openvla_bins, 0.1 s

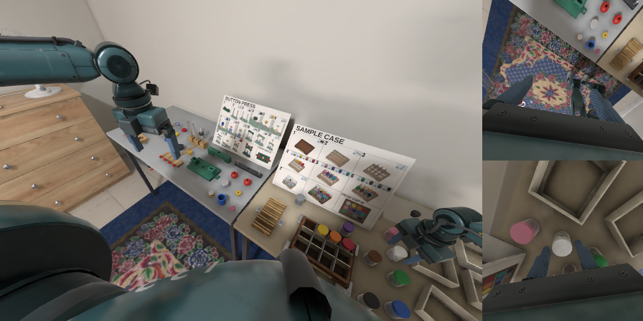R 523 299 529, 0 74 67, 16 67 -73, 48. L -230 -27 439, 0 73 68, 96 19 -20, 110. Base. Head 16 43. Camera 1406, 0 -73 -68

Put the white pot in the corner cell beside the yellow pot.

128 128 128 128 128 128 19 128 128 128 128 128 128 255 128 128 128 128 128
